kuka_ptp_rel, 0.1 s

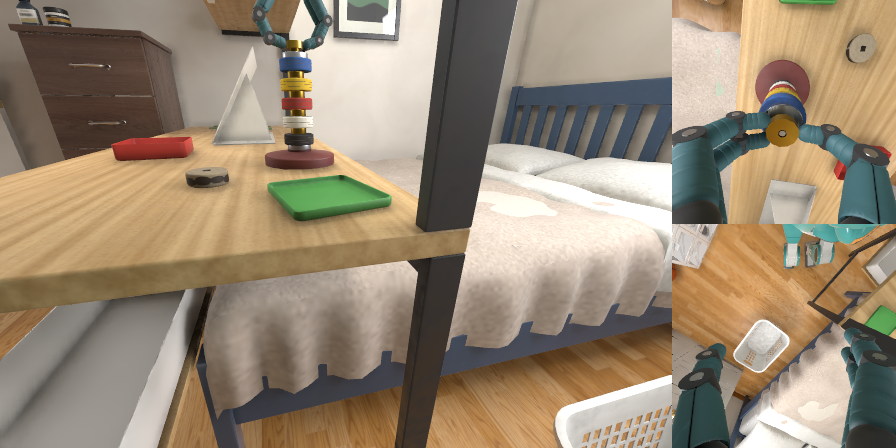R joints 156 73 -67 106 138 -115 -8, 335 -161 363, 0 0 -100, 0 100 0, 126, tips 0 -75 146, 12 74 147, -12 74 147. L joints 122 76 -69 55 -87 110 157, 601 436 201, -1 0 -100, -85 53 1, 26, tips 0 22 130, 12 -21 131, -12 -21 131. Torso joints 350. Base. Head 34 23. Camera 167 52 106, 76 52 -39, 56 -83 0

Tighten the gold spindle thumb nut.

L: PTP_REL {A1 -0.14, A2 -0.06, A3 0.32, A4 -0.08, A5 -0.14, A6 0.22, A7 -12.27}
L: GRIP(22.2)
L: SET_thumb({thumb_x 0.0, thumb_y -3.4, thumb_z -1.0})
L: SET_index({index_x 0.0, index_y 1.3, index_z -1.1})
L: SET_middle({middle_x 0.0, middle_y 1.3, middle_z -1.1})
